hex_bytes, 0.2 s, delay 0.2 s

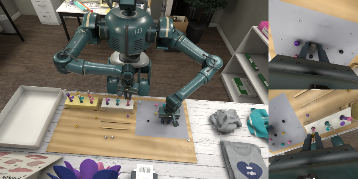R -14 719 528, 0 100 0, -98 0 22, 14. L 217 823 432, -1 100 0, -100 -1 6, 32. Base. Camera 1647, 3 77 64, 100 -3 0

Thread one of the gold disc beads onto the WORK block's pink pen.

80080480E800800800EA4800800800800800800B48800800800
